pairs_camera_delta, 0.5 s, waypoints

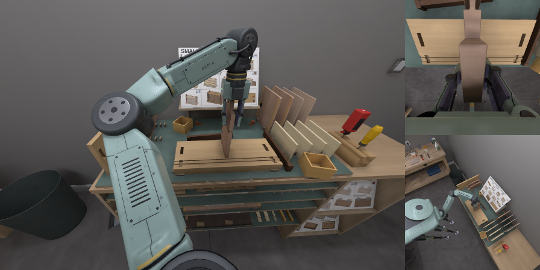R 109 -56 519, 1 82 58, 100 -4 4, 36. Base. Camera 507, 0 -80 -60

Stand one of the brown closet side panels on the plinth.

position x=-25 y=+64 z=-58 rotation rx=+1.8 ry=+5.4 rz=-6.0 grip=-4 | base forward=+0 left=+0 turn_left=+0.0
